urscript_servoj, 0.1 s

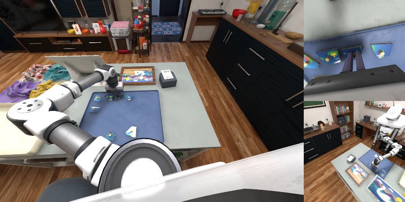R joints -58 97 105 93 84 75 -26, 769 128 28, 0 0 -100, -12 -99 0, 10. Torso joints 629. Base. Camera 242 -16 612, 59 -13 -80, -21 -98 0
servoj([-1.0166, 1.6857, 1.8288, 1.6173, 1.4621, 1.3109, -0.4482])
rq_move(231)
set_torso([0.629])
set_base([0.000, 0.000, 0.0000])

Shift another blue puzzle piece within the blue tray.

servoj([-1.0158, 1.6829, 1.8317, 1.6165, 1.4650, 1.3082, -0.4485])
rq_move(254)
set_base([0.000, 0.000, -0.0002])
